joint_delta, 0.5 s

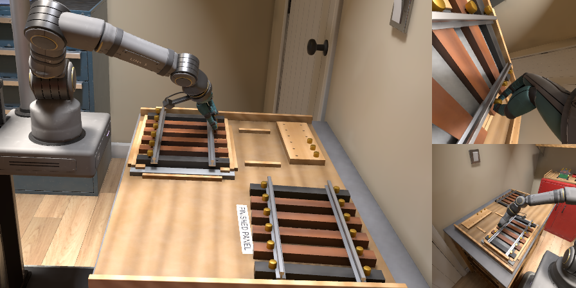R joints 84 45 80 113 -6 38 -106, 487 -33 71, 45 -5 -89, 10 99 0, 4, tips 13 27 104, 13 48 105, 6 38 54. Torso joints 464. Base. Camera 421 -1274 578, 5 91 -41, 100 -3 6

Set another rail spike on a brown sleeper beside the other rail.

R493509487504494489494496t501515495i502484494m500500499 B500500500
